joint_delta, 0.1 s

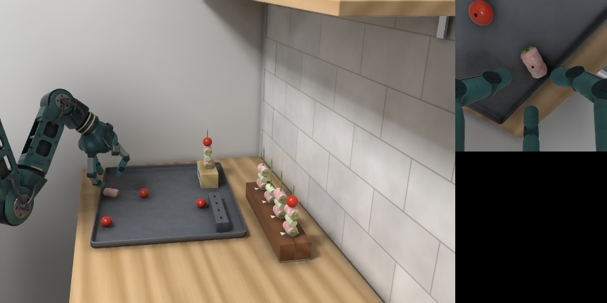R joints -56 5 134 -33 -99 -135, 326 265 69, 13 21 -97, -99 3 -12, 49, tips 0 -33 152, 28 16 153, -28 16 153. Torso joints 674. Base. Camera 355 -980 587, 22 91 -35, 97 -24 1

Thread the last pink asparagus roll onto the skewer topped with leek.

R504498494504508502499t500500500i500500500m500500500 B500500500
